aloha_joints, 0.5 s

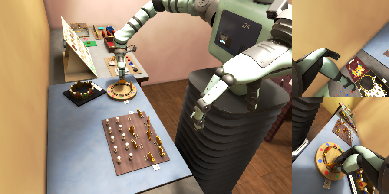R joints 37 80 -69 89 146 -48 -76, 383 -377 66, 1 2 -100, 31 95 2, 0, tips 13 32 104, 20 44 106, 6 47 105. L joints 85 104 -60 114 120 -86 60, 420 372 462, 0 0 -100, -100 0 0, 81, tips 13 10 103, 18 -89 104, 3 -90 105. Torso joints 386. Base. Camera 615 533 651, -31 -73 -61, -94 34 6
[1.492, 1.820, -1.055, 1.996, 2.086, -1.493, 1.046, 1.00, 0.013, 0.010, 0.103, 0.018, -0.089, 0.104, 0.003, -0.090, 0.105, 0.645, 1.398, -1.211, 1.548, 2.556, -0.838, -1.325, 0.01, 0.013, 0.032, 0.104, 0.020, 0.044, 0.106, 0.006, 0.047, 0.105, 0.386, 0.000, 0.000, 0.000]

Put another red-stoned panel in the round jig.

[1.492, 1.820, -1.055, 1.996, 2.086, -1.493, 1.046, 1.00, 0.013, 0.010, 0.103, 0.018, -0.089, 0.104, 0.003, -0.090, 0.105, 0.656, 1.424, -1.253, 1.603, 2.470, -0.693, -1.187, 0.00, 0.014, 0.039, 0.102, 0.019, 0.041, 0.105, 0.005, 0.044, 0.103, 0.386, 0.000, 0.000, 0.000]
